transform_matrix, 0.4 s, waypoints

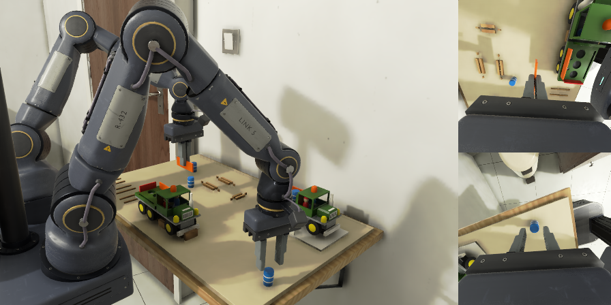R 344 -426 72, 0 0 -100, -97 26 0, 36. L 442 11 144, 1 0 -100, -100 0 -1, 3. Base. Camera -162 -840 531, 64 69 -33, 74 -67 2
right matrix: -0.256 -0.967 0.002 0.344 -0.967 0.256 0.005 -0.426 -0.005 -0.001 -1.000 0.072; gripper: 0.036
left matrix: -0.002 -1.000 0.012 0.442 -1.000 0.002 0.001 0.011 -0.001 -0.012 -1.000 0.144; gripper: 0.003
base: 0.000 0.000 0.000

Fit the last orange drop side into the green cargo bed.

left matrix: -0.011 -1.000 0.002 0.326 -1.000 0.011 0.003 -0.006 -0.003 -0.002 -1.000 0.138; gripper: 0.000
